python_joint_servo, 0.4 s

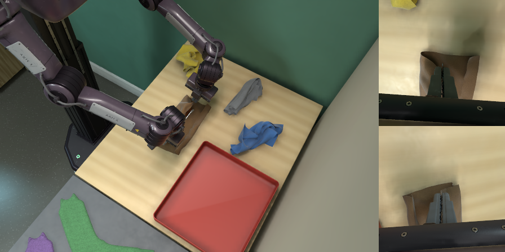R joints 28 1 -23 44 -65 -73 -9, 446 -84 850, -22 0 -98, -98 0 22, 2. L joints 22 2 -10 52 -60 -81 -23, 450 136 853, -22 0 -98, 98 -1 -22, 2. Torso joints 947. Base. Camera 799 -510 1957, -24 42 -88, 85 53 2
right.servo_j([0.493, 0.020, -0.403, 0.775, -1.137, -1.268, -0.151])
right.gripper.move(0.002)
left.servo_j([0.385, 0.040, -0.177, 0.904, -1.055, -1.421, -0.404])
left.gripper.move(0.002)
torso.move(0.947)
base.move(0.000, 0.000, 0.000)

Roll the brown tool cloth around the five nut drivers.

right.servo_j([0.532, 0.007, -0.407, 0.694, -1.103, -1.249, -0.194])
right.gripper.move(0.000)
left.servo_j([0.427, 0.038, -0.195, 0.824, -1.018, -1.400, -0.435])
left.gripper.move(0.003)
